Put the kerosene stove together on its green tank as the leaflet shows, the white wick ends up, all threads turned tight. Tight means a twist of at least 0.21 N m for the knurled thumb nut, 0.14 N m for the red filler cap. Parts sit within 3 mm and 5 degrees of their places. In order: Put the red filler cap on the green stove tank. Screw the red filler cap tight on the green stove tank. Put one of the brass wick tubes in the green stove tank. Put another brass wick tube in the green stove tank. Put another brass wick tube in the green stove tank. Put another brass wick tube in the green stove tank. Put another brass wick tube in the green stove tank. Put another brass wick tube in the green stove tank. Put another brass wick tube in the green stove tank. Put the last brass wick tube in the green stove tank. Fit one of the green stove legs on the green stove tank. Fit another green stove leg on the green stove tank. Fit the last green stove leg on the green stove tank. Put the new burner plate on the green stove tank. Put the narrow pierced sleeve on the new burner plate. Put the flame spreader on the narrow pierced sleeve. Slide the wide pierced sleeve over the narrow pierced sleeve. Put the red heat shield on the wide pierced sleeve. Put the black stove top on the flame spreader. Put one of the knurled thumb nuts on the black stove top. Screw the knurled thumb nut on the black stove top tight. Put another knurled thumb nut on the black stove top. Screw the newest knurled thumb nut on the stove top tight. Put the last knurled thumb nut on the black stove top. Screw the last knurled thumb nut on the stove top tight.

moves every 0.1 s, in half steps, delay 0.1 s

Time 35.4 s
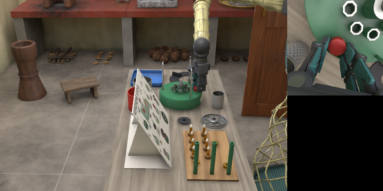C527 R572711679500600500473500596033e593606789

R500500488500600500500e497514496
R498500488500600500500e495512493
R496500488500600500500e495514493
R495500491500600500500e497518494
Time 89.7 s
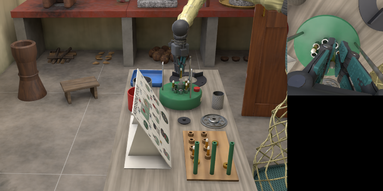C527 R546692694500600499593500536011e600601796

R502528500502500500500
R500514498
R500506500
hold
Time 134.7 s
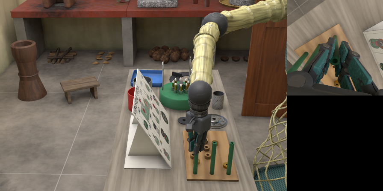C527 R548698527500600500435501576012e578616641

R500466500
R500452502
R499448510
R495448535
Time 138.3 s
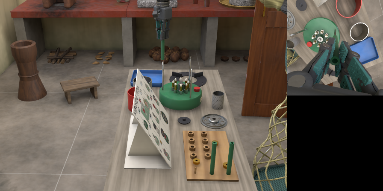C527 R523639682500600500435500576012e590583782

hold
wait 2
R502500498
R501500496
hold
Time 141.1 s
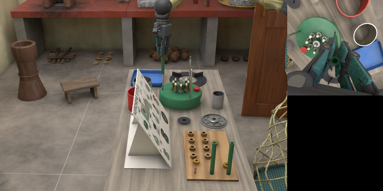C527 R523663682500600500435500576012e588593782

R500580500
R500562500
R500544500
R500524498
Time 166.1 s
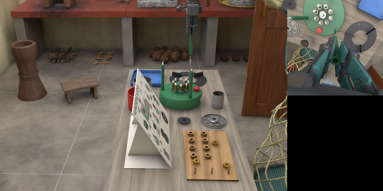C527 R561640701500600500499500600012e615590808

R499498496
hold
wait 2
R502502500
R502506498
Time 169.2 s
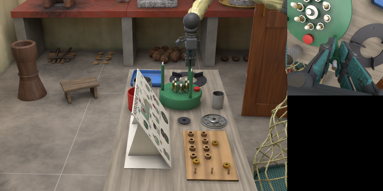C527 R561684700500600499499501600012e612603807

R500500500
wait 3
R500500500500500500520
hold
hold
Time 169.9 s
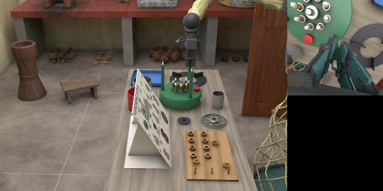C527 R561684700500600499499501600015e612603807

hold
R500496498
R500484498
R500466498
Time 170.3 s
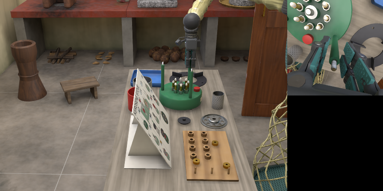C527 R561684700500600499499501600032e612603807

R500442498
R502424498
R515430490502506498500
R533450479501516496500
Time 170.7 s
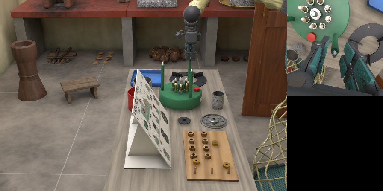C527 R561671700499600499499501600032e614598808

R555480462501528490500
R575506445498538486500e477504483
R581526432496546484500e471514478
R576538425496550484540e461518469
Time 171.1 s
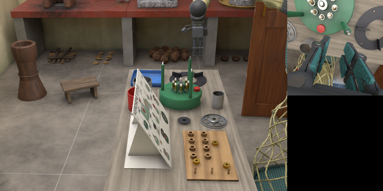C527 R572667693505600499518500598032e611597806

R563548420494550485540e456520464
R551552416492550485540
R540556410488550486532
R529558407488550486500
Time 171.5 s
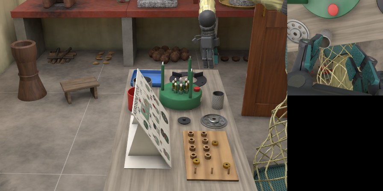C527 R586677676514599491554500584071e602601798

R515560407486550488500
R502560403486550490500
R492560402485546492500e458554445
R483560406485544494500e464562448
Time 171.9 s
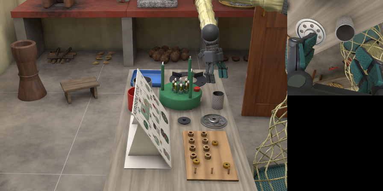C527 R590690656518596476581500559080e590607786

R475560413485542496500
R473556421488536498500
R477546441490526499500
R483536462492518501500
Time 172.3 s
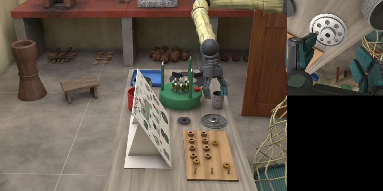C527 R586702637513592463595500532080e583619774

R489526479494510501500
R495518491
hold
R500504498
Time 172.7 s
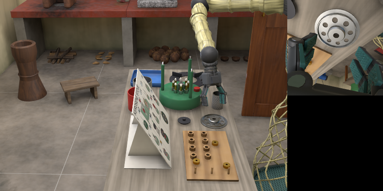C527 R583708631510591459597500524080e581623770

hold
hold
hold
hold
hold
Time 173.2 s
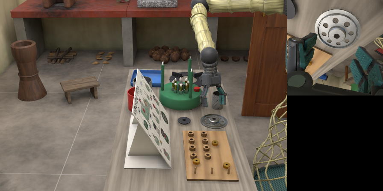C527 R583709631509591459597501524080e581623770

R500500500
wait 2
R504510487500502500482e494516489
R508522473
R509540466
R506552469
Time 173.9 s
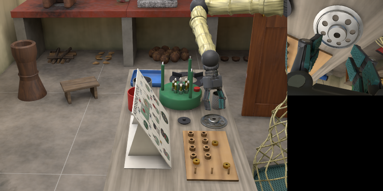C527 R584712627509591459597500523062e580626768

R505554481
R501544494e500530488
R502530500
R500516502
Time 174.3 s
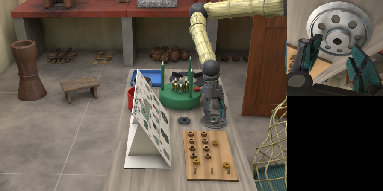C527 R585723624510591459597500523062e578633762

R500506500
hold
hold
R500500500500498500460
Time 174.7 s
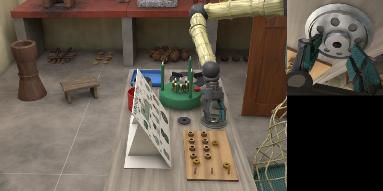C527 R585724624509591458597500523062e578634762

R500500500500498500460
R500500500500500500460
R502500500500502500490
R502500500500500500490
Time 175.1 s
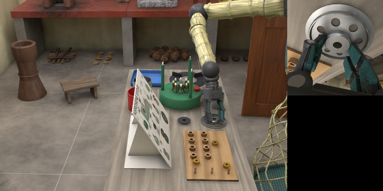C527 R585724624509590458597500523050e578634762

R500500500500500500490
hold
hold
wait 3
R500484498
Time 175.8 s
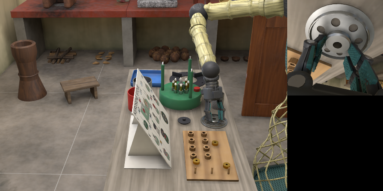C527 R585724624509590458597500523050e578634762

R500462498
R500432498e497464508
R500410500e500458512
R498396502e500448514
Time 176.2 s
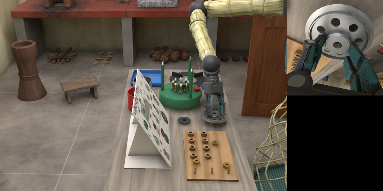C527 R585714624509590458597501523050e578629763

R497394505e500440516
R491392509e505440520
R488394516e512446525
R483396525500498500500
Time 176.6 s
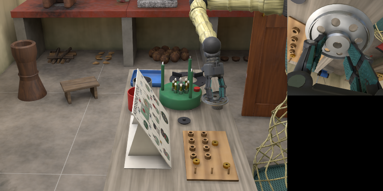C527 R583691626509591459597501523050e578617767

R478400531
R471408540500498498500
R465412551500496498500e535466548
R458426562500496500500
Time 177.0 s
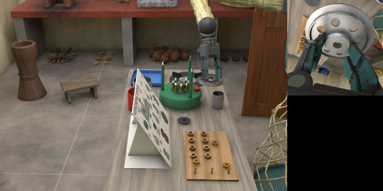C527 R578670634510591459597501524050e583606776

R452436572500496500500
R446450578
R445466581502496500500
R441474585
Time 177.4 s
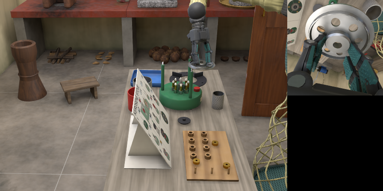C527 R566657652511591459596500527050e595601791

R441480585500496500500e543506546
R445494583500496500500e538512539
R450512576e533510532
R458544560502498502500e523520523
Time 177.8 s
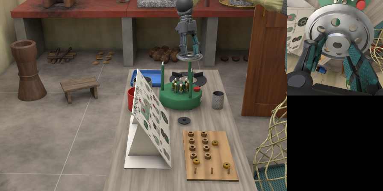C527 R555655668512590459595500530050e602602798

R470574545
R480594529500498500500
R487602520
R493592511
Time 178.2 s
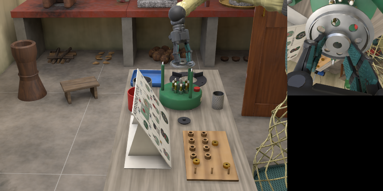C527 R549672677513590459595500531050e605607802

R499576504
R500556500
R500538500
R500524500e497514496
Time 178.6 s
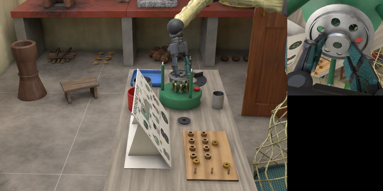C527 R548688678513590459595500531050e605613801

R502514500e502512502
hold
hold
hold
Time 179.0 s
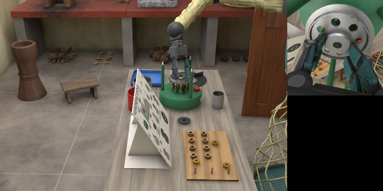C527 R548690678513590459595500531050e605615801

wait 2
R500500498
R502504498
R502508498
R502508498
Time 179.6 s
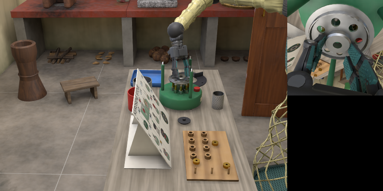C527 R548691678513590459595500531050e605615801

R502508498500498500500
R502508498
R500508498
R500508500
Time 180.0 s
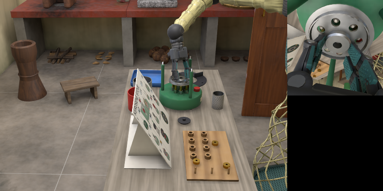C527 R548693678513590459595500532050e604615800

R500508500
R500508500
R502508500
R502508500
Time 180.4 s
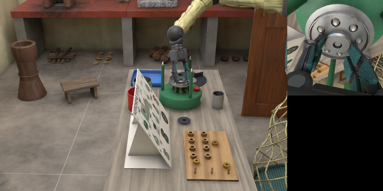C527 R548696678513590459595500532050e604616800

R500508500
R500508498
hold
R502500500
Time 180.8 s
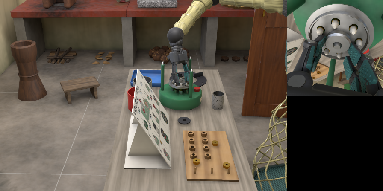C527 R548698678514590459595500532050e604617800

hold
hold
hold
R500500498502500502510
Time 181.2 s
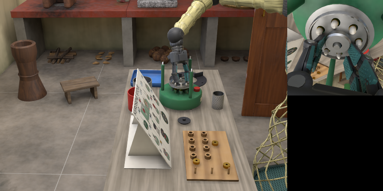C527 R548698678513590459595500532050e604617800

R500500498500500502506
R500500498500500500500
hold
R500490500
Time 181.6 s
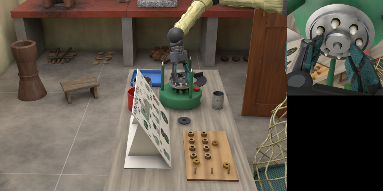C527 R548698678513591460595501532057e604617799

R502476500
R506450499
R510422501502500500500
R525416503506500501500
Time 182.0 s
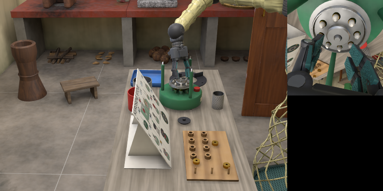C527 R549690678513591460595501532057e604615800

R548432507510498503500e518476516
R570464506515498504500e521484519
R587498504519498505500e514490512
R598522490523498507539e496496499
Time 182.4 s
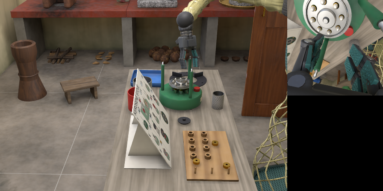C527 R560678680510594468595501532057e609609804

R598532478525498507500e477500483
R594534464525496507500e454500462
R588538451523496507500e435504441
R575540445521498507500
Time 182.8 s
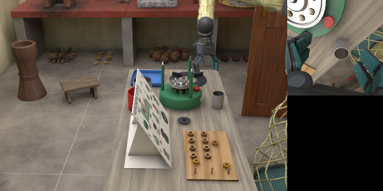C527 R581685675504599486594501534096e604608801

R563540443519498505500
R546536451515498504500
R529532466510498503500e455524442
R516524482e477518467
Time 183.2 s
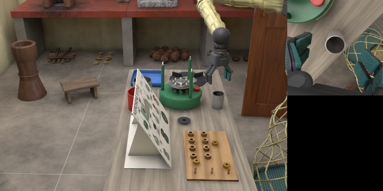C527 R593694664500600499594501535096e589610784

R507518491e490508483
R501508496500500500500e498508498
R500502498e500504498
Re500498498
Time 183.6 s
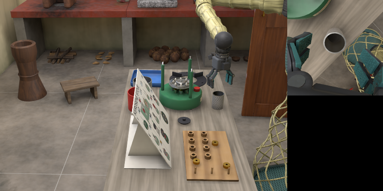C527 R595697662500600500593500535096e585613779

hold
hold
hold
R500514500500500500484
R500532500
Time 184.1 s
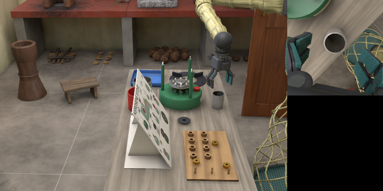C527 R595697662500600500593500536096e585613779

R500550502
R500558502e499532494
R500550500e501534496
R502540500
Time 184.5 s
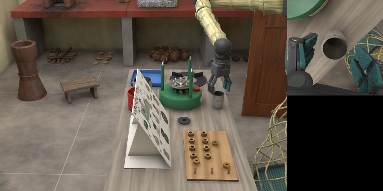C527 R594707662500600500593500536080e585618778

R502524500
R500512500
R500504500
hold
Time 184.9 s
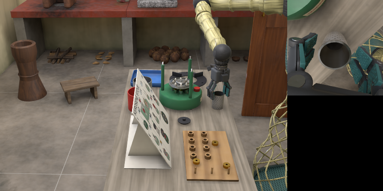C527 R595713662500600500593500535080e585622777

R500500498500500500460
R500500498500500500460
R502500500500500500460
R502500500500500500460
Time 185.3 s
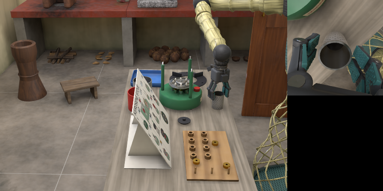C527 R594714662500600500593500535062e585622777

R500500500500500502490
R500500498500500500490
R500500498500500500490
hold
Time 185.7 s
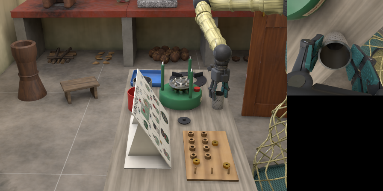C527 R595713662500600500593500535058e585622777

hold
hold
R500500500
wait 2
R500482500
R500460500
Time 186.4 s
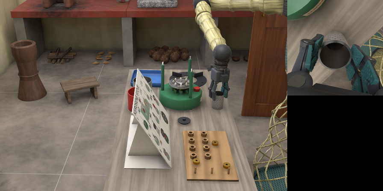C527 R595713662500600500593500535058e585622777

R498430500
R497408505e509454519
R483400521e523452537
R469406539
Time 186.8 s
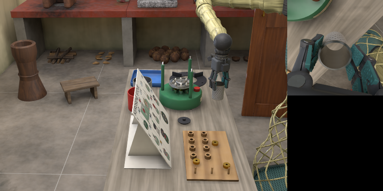C527 R594697663499600500593501536058e586614780

R451420553
R436436560
R419450556
R410464549e531488532
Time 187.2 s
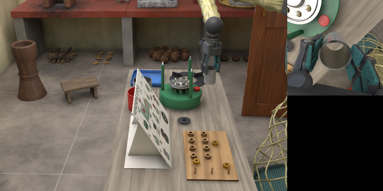C527 R582681675499600500593501536058e596604792

R402474534e512496512
R398480521e495494495
R400490506
R410500495
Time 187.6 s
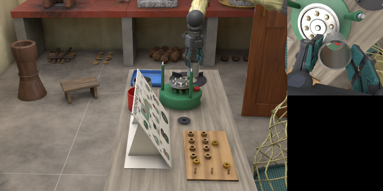C527 R560676682500600500593500536058e599602795

R434508491
R460518491
R483518496
R495512497
